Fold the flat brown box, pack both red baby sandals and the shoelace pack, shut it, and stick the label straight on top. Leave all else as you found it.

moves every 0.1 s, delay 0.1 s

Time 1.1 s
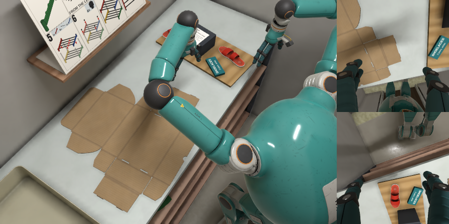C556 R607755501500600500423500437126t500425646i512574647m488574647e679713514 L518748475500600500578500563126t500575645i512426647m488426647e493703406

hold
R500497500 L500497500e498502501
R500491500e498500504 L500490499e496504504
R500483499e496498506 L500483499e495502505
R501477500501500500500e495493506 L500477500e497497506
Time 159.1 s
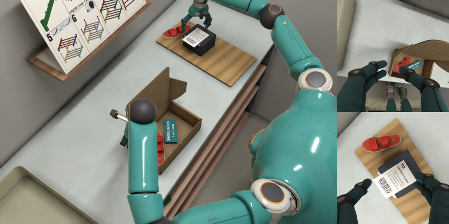C556 R532763554495598517595500530093t500444645i512555647m488554646e599709505 L474728386481594528544483588026t500522645i512479647m488479647e494697299

B506464521
B506465520
B505466519
B505468518
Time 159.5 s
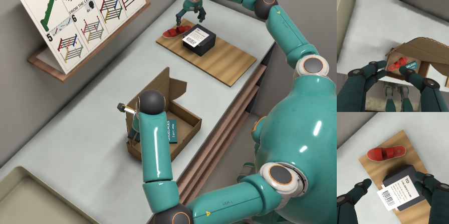C556 R525763564494598516593500536093t500444645i512555647m488554646e596709519 L478728392479594526538483591026t500522645i512479647m488479647e503697307

B505471516
B504475514
B503480512
B502484510
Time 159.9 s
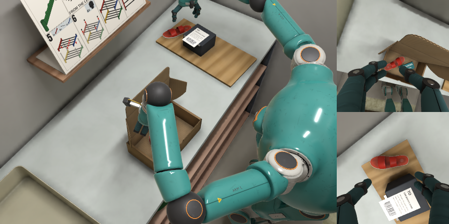C556 R520763571493598516591500540093t500444645i512555647m488554646e593709530 L482728398478594525534483593026t500522645i512479647m488479647e511697313

B502489506
B501494503
hold
hold
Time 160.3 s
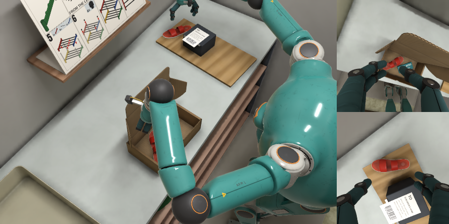C556 R518763574493598516591500542093t500444645i512555647m488554646e591709534 L483728400477594525532483593026t500522645i512479647m488479647e514697316

hold
hold
hold
R497506503 L498500497
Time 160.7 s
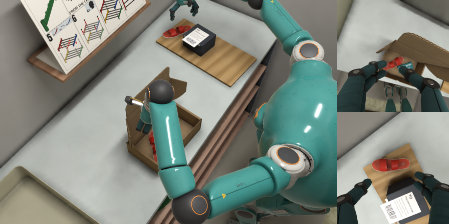C556 R518763573493598516591500542093t500444645i512555647m488554646e591709534 L483728399477594525532483593026t500522645i512479647m488479647e514697316

R493512505 L495500492
R488522509 L489500486
R485531511 L485500481
R488535509500501500500 L483501478
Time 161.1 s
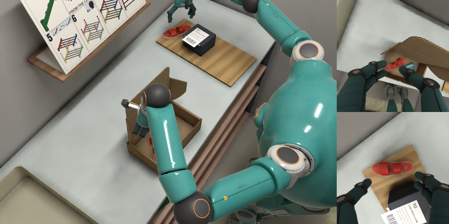C556 R515770576493599516591500542093t500444645i512555647m488554646e586712532 L479728395477594525532483593026t500522645i512479647m488479647e515698314

R494535505 L482501476
R498530502 L482500476
R500525500 L484500479
R500519500 L489499485
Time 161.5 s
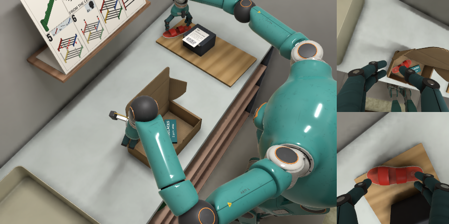C556 R512784578493599516591500541093t500444645i512555647m488554646e579721528 L471728385477594525532483593026t500522645i512479647m488479647e518699309

R500515500 L493500490
R500510500
R500507500
L500500500
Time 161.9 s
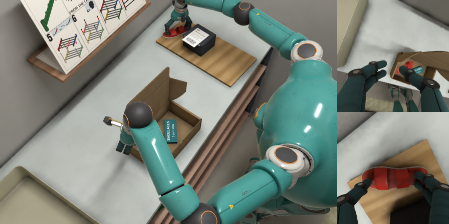C556 R512789578493598516591500541093t500444645i512555647m488555646e579724528 L469728381477594525532483593026t500522645i512479647m488479647e519699307

Rm500500501
R500503501
hold
hold
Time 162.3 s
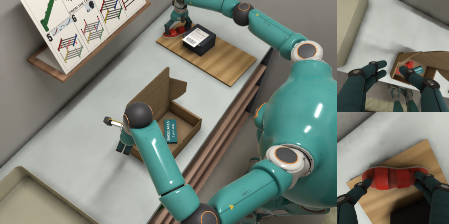C556 R512790578494598516591499541094t500444645i512555647m488556646e578724527 L469728381477594525532483593026t500522645i512479647m488479647e519699307

R500501501t500504501i500496500m500494501
R499500501t500505501i500495500
Ri500495500m500494500
Ri500495500
Ri500495500m500495500
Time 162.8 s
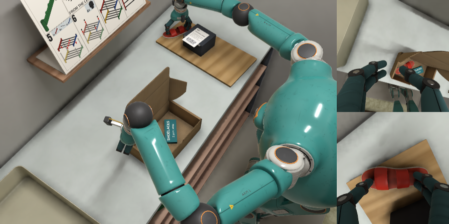C556 R512789578494599516591499541087t500448646i512551647m488554646e577724527 L469728381477594525532483593026t500522645i512479647m488479647e519699307

Ri500495500m500494500
Rt500502499i500495500m500494500
Rt500503499i500495500m500494500
Rt500503500i500495500m500494501
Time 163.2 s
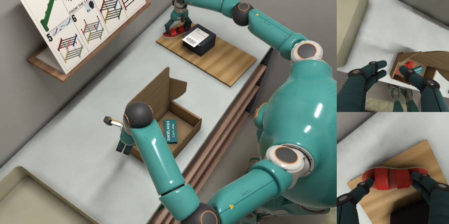C556 R512789578493599516591499541081t500450646i512546647m488550646e578724527 L469728381477594525532483593026t500522645i512479647m488479647e519699307

Rt500503500i500495500m500494501
Rt500503500i500495500m500494501
R499501500t500503500i500495500
Rt500504500i500495500m500495500
Rt500499500i500499500m500499500
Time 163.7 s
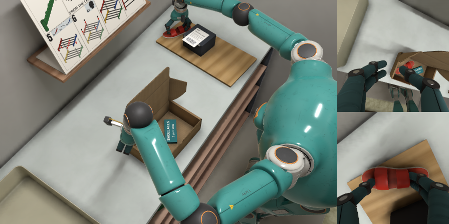C556 R512789578493599516591499541072t500453645i512539647m488546647e578724527 L469728381477594525532483593026t500522645i512479647m488479647e519699307

Rt500504500i500496500m500496500
Rt500506500i500495500m500494500
Rt500505500i500496500m500495500
Rt500505500i500496499m500494500
Rt500506500i500495499
Rt500507500m500493500
R499500500t500508499i500494499m500492500
R499496500t500508499m500491500
R499490500t500512499i500489499m500491500
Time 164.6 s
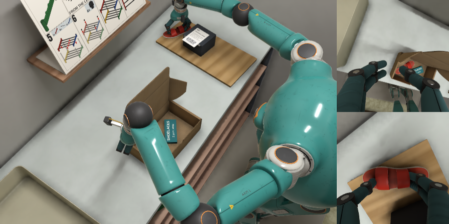C556 R512789578493599516591500541066t500457645i512538646m488542646e577724527 L469728381477594525532483593026t500522645i512479647m488479647e519699307

R499479498t500513499i500487499m500493500
R498469495t500514498i500486498m500492499
R496461491t500515498i500486498m500491499
R495459486
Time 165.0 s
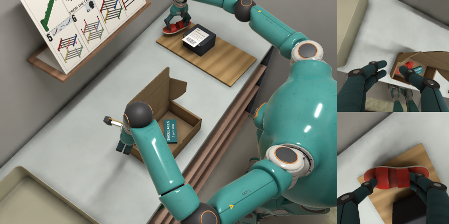C556 R511779576493598516591500541063t500458645i512536646m488540646e579720528 L469728381477594525532483593026t500522645i512479647m488479647e519699307

R498464480
R502472473
R507483465
R510491459
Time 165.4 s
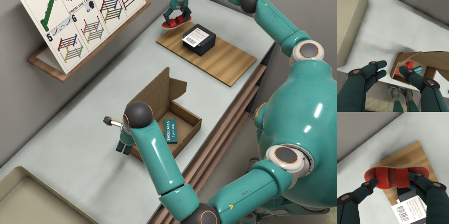C556 R511765567493598516591500541061t500458645i512534646m488539646e584711531 L469728381477594525532483593026t500522645i512479647m488479647e519699307

R513497455
R513500452t500511498i500490499m500489499
R514501452t500500502i500501502m500498501
R509501469t500501502i500499502m500497501
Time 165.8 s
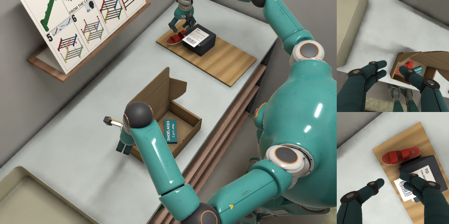C556 R516763547492598517591500541033t500475643i512521645m488529645e594707536 L469728381477594525532483593026t500522645i512479647m488479647e519699307

R503501489t500501502i500499502m500497501
Ri500496501
R500500500500500500500t500504500i500495500m500495500
Rt500504500i500495500m500495500
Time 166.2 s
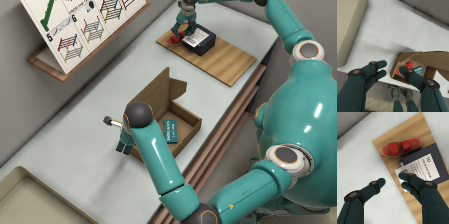C556 R518764542493598516591500541030t500476645i512520647m488526646e597707536 L469728381477594525532483593026t500522645i512479647m488479647e519699307

Rt500504500i500494500
Rt500504500i500495500m500496500
Rt500504500i500495500m500496500
Rt500504500i500494499m500496500
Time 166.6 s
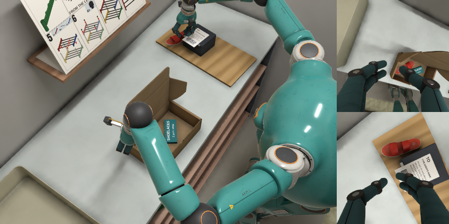C556 R518763542493598517591500541020t500480645i512514647m488521646e597707537 L469728381477594525532483593026t500522645i512479647m488479647e519699307

Rt500504500i500495500m500496500
Rt500504500i500495500m500496500
Rt500504500i500495500m500496500
Rt500504500i500495500m500496500
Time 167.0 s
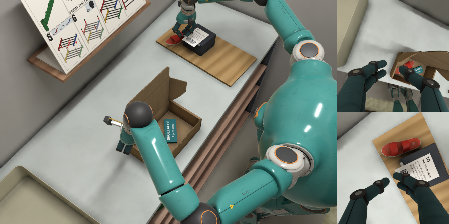C556 R518763542493598517591500541010t500485645i512508647m488516646e597707537 L469728381477594525532483593026t500522645i512479647m488479647e519699307

Rt500504500m500496500
Rt500504500m500496500
Rt500504500m500495500
R500500502t500492500i500514500m500505500
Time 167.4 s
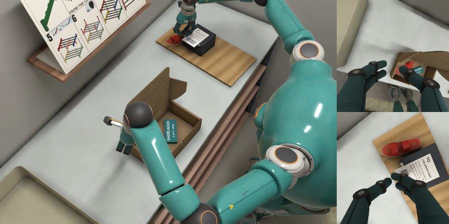C556 R518763542493598517591500541001t500490645i512504647m488512646e597707537 L469728381477594525532483593026t500522645i512479647m488479647e519699307

R500500506499499500500t500484500i500521500m500513500
R500500513498498499500i500519500
R500500522497496498500
R500501528496495498500
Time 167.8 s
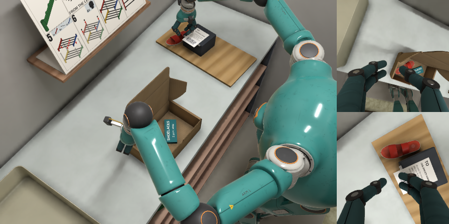C556 R518763546493599514590500543028t500476645i512522647m488522646e597707537 L469728381477594525532483593026t500522645i512479647m488479647e519699307

R501501531496494498500
R501501532496494497500
R501501532495494497500
R500501532496494497500
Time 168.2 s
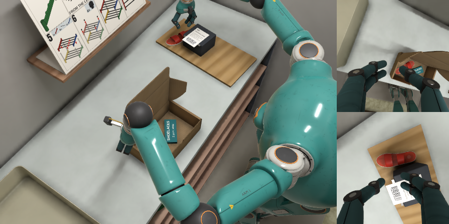C556 R518764559496600507586500551033t500474645i512524647m488524647e593709535 L469728381477594525532483593026t500522645i512479647m488479647e519699307

R500502531496495498500
R500506525497496498500
R502512516498497499500
R503517509500498499500
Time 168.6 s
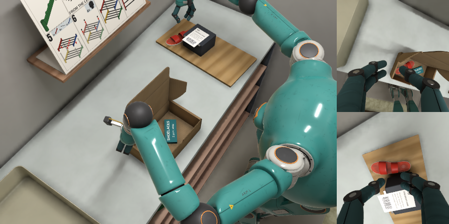C556 R519766570499600500582500557033t500474645i512525647m488524647e582712530 L469728381477594525532483593026t500522645i512479647m488479647e519699307

R503522504
R502523500500500500500
R502522499
R501520499
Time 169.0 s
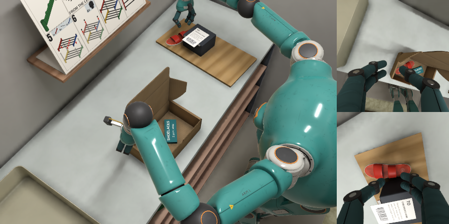C556 R520775571500600500582500558033t500474645i512525647m488524647e582716530 L469728381477594525532483593026t500522645i512479647m488479647e519699307

R501519499
R500515500
R500510500
R500506499
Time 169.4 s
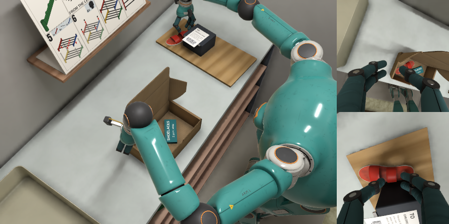C556 R520782571500600500582500558033t500474645i512525647m488524647e583720531 L469728381477594525532483593026t500522645i512479647m488479647e519699307

hold
hold
hold
R501503501
R501507501
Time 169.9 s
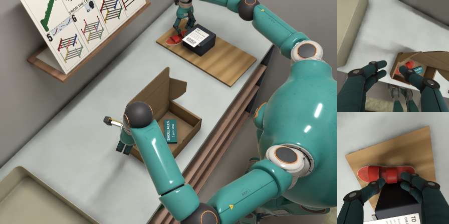C556 R520783571500600500582500558033t500474645i512525647m488524647e583721531 L469728381477594525532483593026t500522645i512479647m488479647e519699307

R501508501
R500508500
R500507500
R500507500
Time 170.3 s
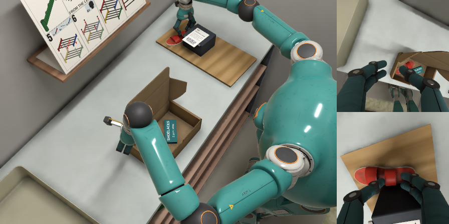C556 R521786571500600500582500558033t500474645i512525647m488524647e583722531 L469728381477594525532483593026t500522645i512479647m488479647e519699307

R501506501
R501505501
hold
hold
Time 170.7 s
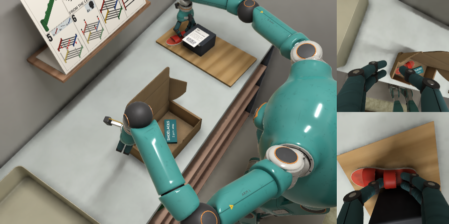C556 R521789572500600500582500558033t500474645i512525647m488524647e583724531 L469728381477594525532483593026t500522645i512479647m488479647e519699307

hold
Rt500504500i500495500m500495500
R499500499
Rt500504500i500495500
Rt500504500i500495500m500495500
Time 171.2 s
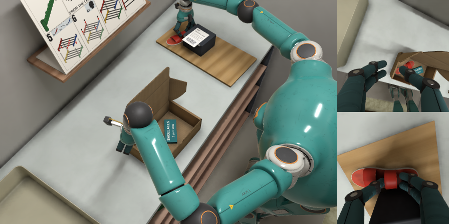C556 R521789571500600500582500558026t500477645i512521647m488521647e583724531 L469728381477594525532483593026t500522645i512479647m488479647e519699307

Rt500504500i500495500m500495500
Rt500504500i500495500m500495500
Rt500504500i500494500m500495500
Rt500501500i500499500m500499500
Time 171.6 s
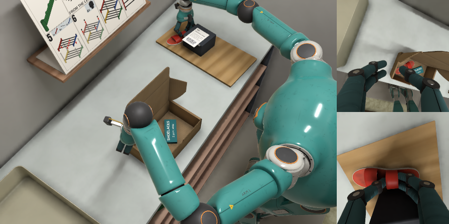C556 R521789571500600500582500558018t500481646i512516647m488516647e583724531 L469728381477594525532483593026t500522645i512479647m488479647e519699307

Rt500503499i500497499m500498499
Rt500507497i500495498m500496498
Rt500509496i500493497m500494497
Rt500508497m500494498
Rt500508498m500493498
